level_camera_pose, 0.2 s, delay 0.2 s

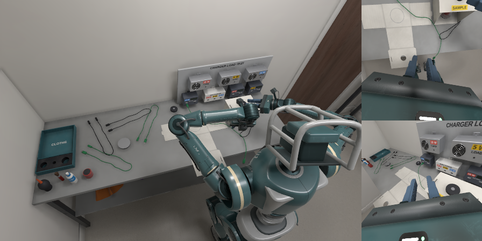R 430 862 815, -82 38 42, 46 0 89, 26. L 314 828 616, 1 94 34, 100 0 -4, 24. Base. Camera 1139, 3 79 62, 100 -3 0
R607716454418538542546500589026 L579707404501594534600500496024 B500500500

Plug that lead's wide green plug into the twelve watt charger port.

B497437504
